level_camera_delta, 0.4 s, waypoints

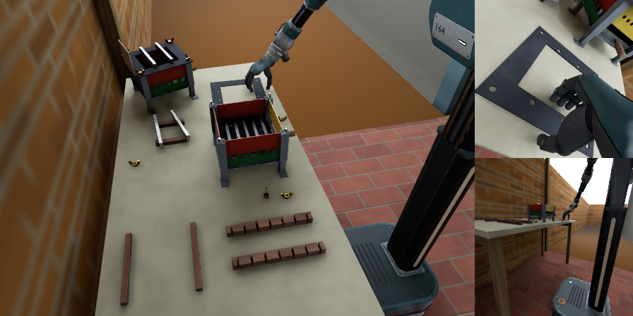R 62 776 1273, 1 100 -1, -99 1 -13, 56, tips 15 11 124, 21 82 125, 4 82 125, -13 83 122, -28 85 109. Base. Camera 1594, -3 68 73, 100 4 0

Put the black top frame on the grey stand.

R500508500500499500501t500500500i500500500m500500500r500500500l500500500 B501500500
